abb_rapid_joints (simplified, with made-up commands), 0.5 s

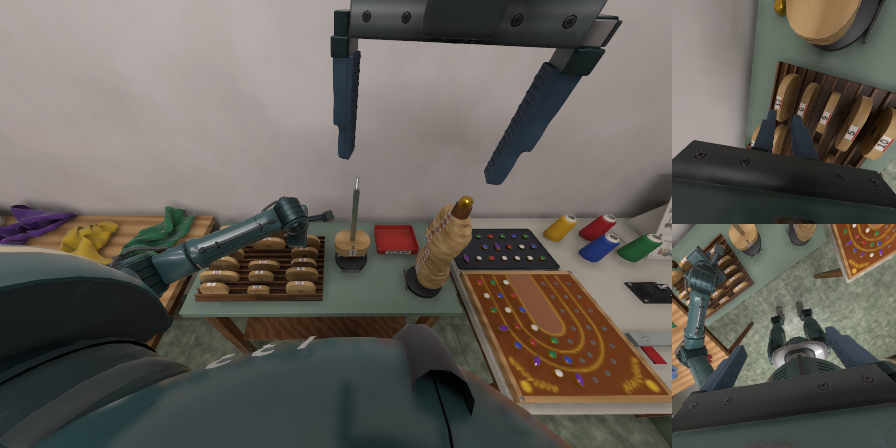R joints 134 13 -85 97 -45 98 -91, 288 15 1340, 0 0 -100, 0 -100 0, 110. L joints 30 42 -46 103 24 -81 -28, 510 270 907, 46 16 -87, -83 -27 -48, 22. Torso joints 503. Base. Head 18 46. Camera 106 25 1432, 66 22 -72, 32 -95 0
T_ROB_R: MoveAbsJ [134.0,13.1,-84.8,96.8,-45.2,97.9,-90.9], v10, fine, tool0;
T_ROB_R: g_MoveTo 110.0;
T_ROB_L: MoveAbsJ [30.0,41.9,-45.7,102.8,24.3,-80.9,-28.5], v10, fine, tool0;
T_ROB_L: g_MoveTo 21.6;
Set_torso [503.3];
Set_base [0.0,0.0,0.0];
Set_head [18.4,46.1];

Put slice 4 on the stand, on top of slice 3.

T_ROB_L: MoveAbsJ [34.9,52.0,-38.6,81.3,52.4,-78.4,-55.7], v400, fine, tool0;
